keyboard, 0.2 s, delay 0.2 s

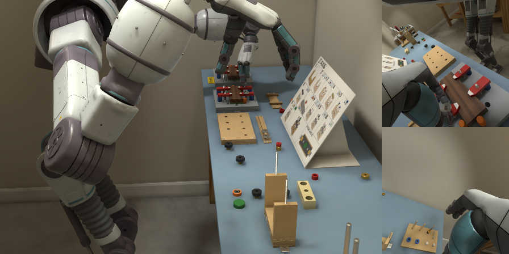R 120 345 1015, 1 100 1, 97 -1 -24, 119, tips 21 -14 152, 30 130 154, 6 130 155. L 210 808 2206, -1 100 0, 18 0 98, 8, tips 21 -39 154, 23 -80 155, 9 -55 79. Base. Camera 1696, -1 42 91, 100 3 0

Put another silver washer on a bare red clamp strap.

L> d1 f4 x8
